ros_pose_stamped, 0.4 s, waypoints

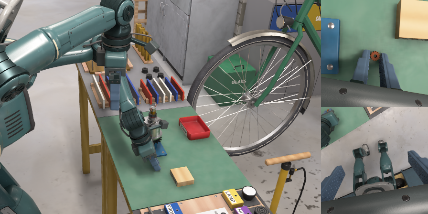R 402 -109 416, 0 0 -100, 0 -100 0, 110. L 536 99 18, 42 5 -91, 12 -99 0, 18. Base. Camera 430 -971 904, 8 85 -52, 100 -6 7
right_pose: {position: {x: 0.4021, y: -0.1090, z: 0.4160}, orientation: {x: -1.000, y: 0.001, z: 0.000, w: 0.001}}
right_gripper: {position: 0.1100}
left_pose: {position: {x: 0.5357, y: 0.0991, z: 0.0182}, orientation: {x: -0.975, y: -0.058, z: -0.214, w: 0.013}}
left_gripper: {position: 0.0178}
base: {forward: 0.0000, left: 0.0000, turn_left: 0.000}

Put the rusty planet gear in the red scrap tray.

right_pose: {position: {x: 0.4019, y: -0.1089, z: 0.4156}, orientation: {x: -1.000, y: 0.001, z: 0.000, w: 0.000}}
left_pose: {position: {x: 0.5358, y: 0.0991, z: 0.0215}, orientation: {x: -0.975, y: -0.058, z: -0.214, w: 0.013}}
left_gripper: {position: 0.0073}
base: {forward: 0.0001, left: 0.0000, turn_left: 0.000}
